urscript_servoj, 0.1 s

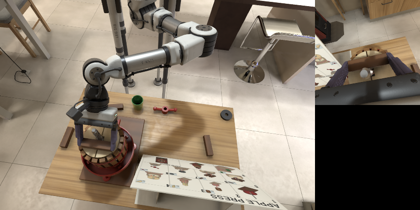R joints -36 103 82 107 110 73 -62, 822 -186 988, 62 -16 -77, -24 -97 0, 93. Torso joints 564. Base. Camera 995 -36 1504, -49 9 -86, 11 99 4
servoj([-0.6365, 1.7920, 1.4301, 1.8737, 1.9185, 1.2809, -1.0893])
rq_move(40)
set_torso([0.564])
set_base([0.000, 0.000, 0.0000])

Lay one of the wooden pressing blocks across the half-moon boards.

rq_move(3)
set_base([0.000, 0.000, 0.0001])
